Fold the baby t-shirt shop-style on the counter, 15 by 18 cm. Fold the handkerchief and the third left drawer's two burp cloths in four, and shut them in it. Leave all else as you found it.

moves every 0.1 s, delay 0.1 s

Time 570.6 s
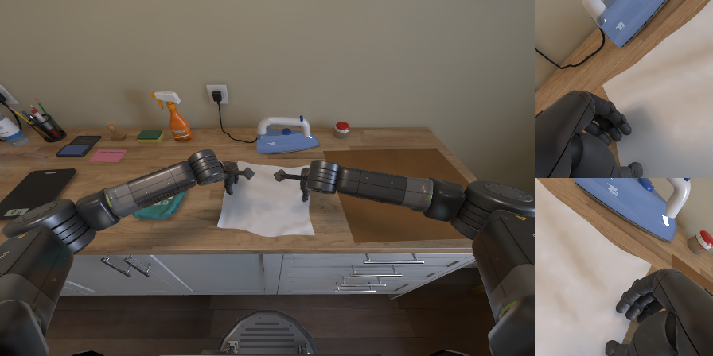C548 R529635355500600500511500599034t515523625i521571625m504571626r488572621l472574609e599577298 L467635363500600500486500401034t515478624i521429625m504429625r488428622l473426609e396586295 E500548

hold
R499501500 L500501500
R499505502 L500505501
R499509503 L500508501
R499510504 L501509502
R499508503 L501508501
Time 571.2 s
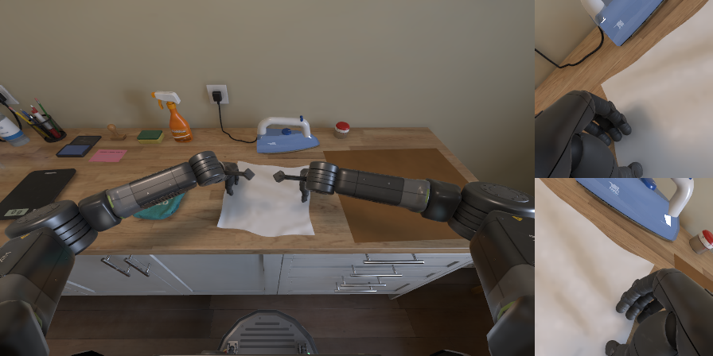C548 R528638356500600500511500599034t515523625i521571625m504571626r488572621l472574609e597579298 L467637363500600500486500401034t515478624i521429625m504429625r488428622l473426609e397588295 E500548

R500505501 L500506500
R500505499t501500500m500501500 L499504499
R500504499t501501500
hold
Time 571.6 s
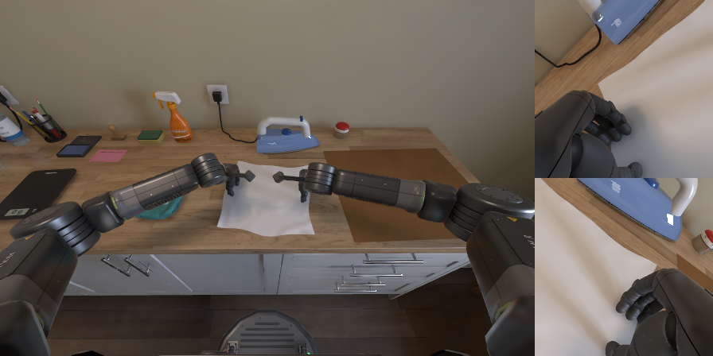C548 R528639358500600500511500599034t514522624i521571625m504570625r488572621l472574609e597579299 L467639365500600500486500401034t515478624i521429625m504429625r488428622l473426609e398588296 E500548

R501503499t502501500m500502500 Lm500500501
L499503499
Lt500500501i500500501
Lm500499501
Rt502501500 L499503499
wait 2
